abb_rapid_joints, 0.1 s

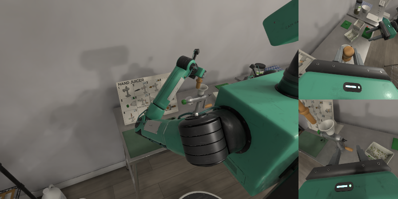R joints 33 96 -55 137 -135 19 38, 476 -331 249, 70 43 -57, 53 -85 1, 52. L joints 50 8 -43 112 -126 80 1, 544 -120 346, 28 -77 -58, -94 -33 0, 32. Torso joints 767. Base. Camera -125 473 796, 75 -29 -60, -37 -93 -1
T_ROB_R: MoveAbsJ [32.6,96.4,-54.7,136.7,-135.1,19.3,37.6], vmax, fine, tool0;
T_ROB_R: g_MoveTo 52.0;
T_ROB_L: MoveAbsJ [49.6,8.4,-42.9,112.4,-126.0,79.8,0.8], vmax, fine, tool0;
T_ROB_L: g_MoveTo 32.4;
Set_torso [767.2];
Set_base [0.0,0.0,0.0];

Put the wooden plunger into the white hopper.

T_ROB_R: MoveAbsJ [32.6,96.5,-54.7,136.7,-135.0,19.3,37.5], vmax, fine, tool0;
T_ROB_L: MoveAbsJ [50.3,4.8,-44.3,107.7,-128.2,78.2,-0.1], vmax, fine, tool0;
T_ROB_L: g_MoveTo 19.7;
Set_base [0.0,0.1,0.0];
